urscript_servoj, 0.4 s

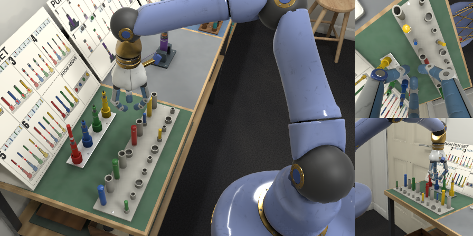R joints -118 -54 -110 94 -53 71 -101, 528 -156 128, 1 0 -100, -50 86 0, 19, tips 0 -17 146, 15 9 146, -15 9 146. Torso joints 532. Base. Camera 257 420 801, 15 -64 -75, -95 -31 7
servoj([-2.0560, -0.9370, -1.9214, 1.6449, -0.9288, 1.2378, -1.7636])
rq_move(221)
set_thumb([0.000, -0.017, 0.146])
set_index([0.015, 0.009, 0.146])
set_middle([-0.015, 0.009, 0.146])
set_torso([0.532])
set_base([0.000, 0.000, 0.0000])

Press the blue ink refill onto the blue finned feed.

servoj([-1.9710, -1.0111, -1.9916, 1.7291, -1.0289, 1.1277, -1.7855])
set_thumb([0.000, -0.016, 0.146])
set_middle([-0.015, 0.008, 0.147])
set_base([0.000, 0.000, -0.0001])
